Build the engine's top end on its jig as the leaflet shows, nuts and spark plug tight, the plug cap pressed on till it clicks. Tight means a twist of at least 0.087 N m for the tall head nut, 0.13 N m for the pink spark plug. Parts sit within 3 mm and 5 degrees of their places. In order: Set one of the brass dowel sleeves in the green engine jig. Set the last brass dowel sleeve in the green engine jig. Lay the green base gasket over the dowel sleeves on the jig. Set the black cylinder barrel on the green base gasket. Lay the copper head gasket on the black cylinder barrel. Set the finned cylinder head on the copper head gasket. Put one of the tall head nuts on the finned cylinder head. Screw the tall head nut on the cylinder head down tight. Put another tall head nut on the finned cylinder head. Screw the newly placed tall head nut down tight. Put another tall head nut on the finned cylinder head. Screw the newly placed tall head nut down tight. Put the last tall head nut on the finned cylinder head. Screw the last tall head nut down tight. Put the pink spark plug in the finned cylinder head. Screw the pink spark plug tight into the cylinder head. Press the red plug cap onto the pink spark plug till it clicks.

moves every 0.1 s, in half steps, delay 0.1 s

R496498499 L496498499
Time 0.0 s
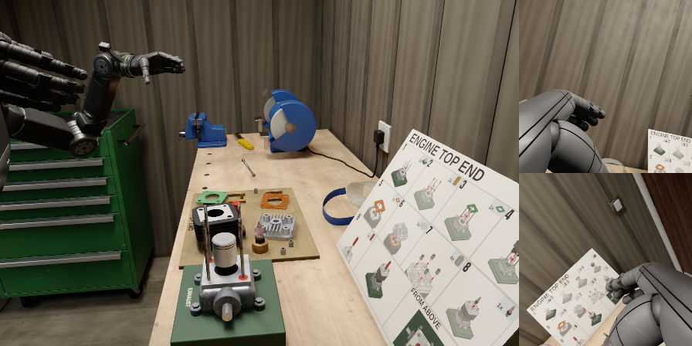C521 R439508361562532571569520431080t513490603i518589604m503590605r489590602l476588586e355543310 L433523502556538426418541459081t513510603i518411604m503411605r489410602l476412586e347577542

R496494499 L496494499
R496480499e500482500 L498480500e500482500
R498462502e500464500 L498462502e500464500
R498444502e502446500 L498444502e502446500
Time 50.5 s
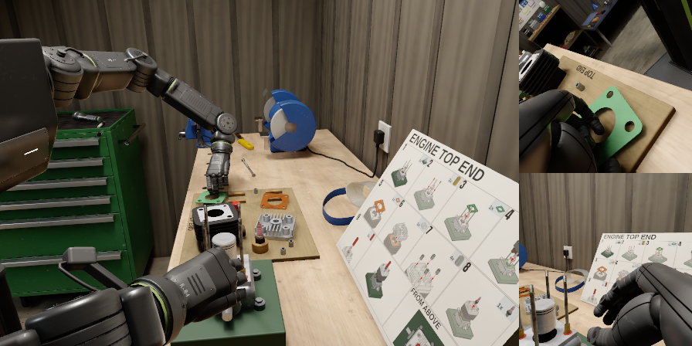C521 R480572348495563578586464535011t513527605i518551605m503551605r490552602l477553592e395556273 L461612503503600500519499598017t514481590i514440592m505463563r492466556l482467550e410523516

L498504498
L498504498
hold
hold
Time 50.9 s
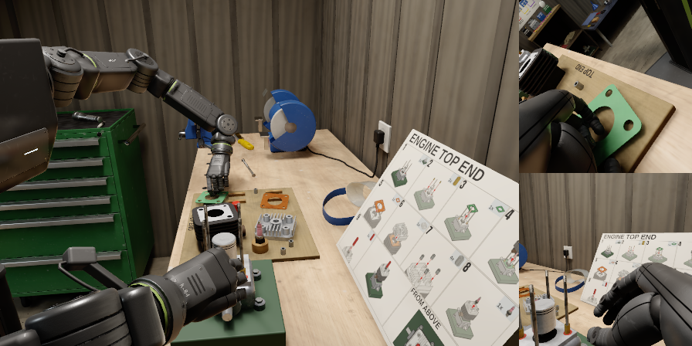C521 R480572348495563578586464535011t513527605i518551605m503551605r490552602l477553592e395556273 L461613503503600500519499598017t514481590i514440592m505463563r492466556l482467550e410523516

hold
Lt501497500i501503500
Lt501495500i501505500
Li501505500
Li500505500
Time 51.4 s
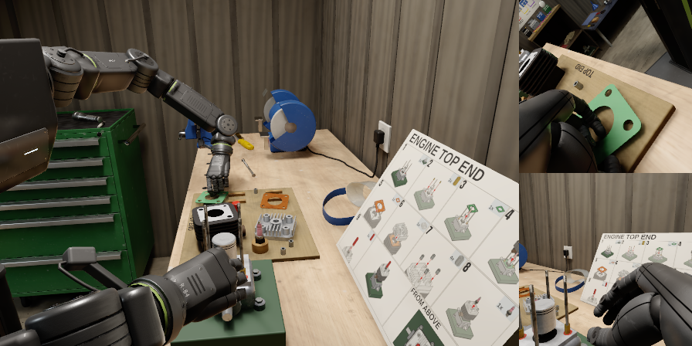C521 R480572348495563578586464535011t513527605i518551605m503551605r490552602l477553592e395556273 L461613503503600500519499598011t514477590i515444592m505463563r492466556l482467550e410523516

Li500505500
Lt500499500i500505500
Lt500498500i501505500
Lt500500499i500501499
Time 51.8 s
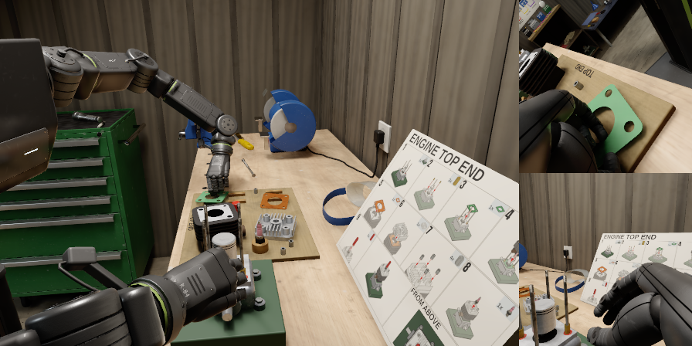C521 R480572348495563578586464535011t513527605i518551605m503551605r490552602l477553592e395556273 L461613503503600500519499598007t514476591i515449592m505463563r492466556l482467550e410523516

Lt500497498i500502498m500500498r500500498l500500498
Li500503498m500500497
Lt501496499i501504499r500500497l501500498
Lm500500497l501500498
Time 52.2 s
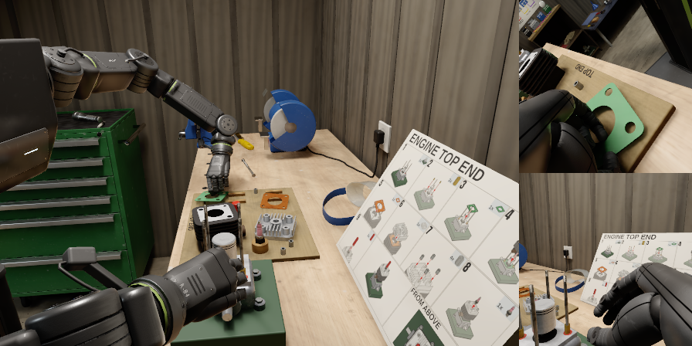C521 R480572348495563578586464535011t513527605i518551605m503551605r490552602l477553592e395556273 L461613503503600500519499598007t515475590i515449591m505463560r492466554l482467548e410523516

Lr500500498
Lt500496498m500500497r500500498l500500498
Lr500500498l500500498
hold
Lm500500498r500500498l500499498
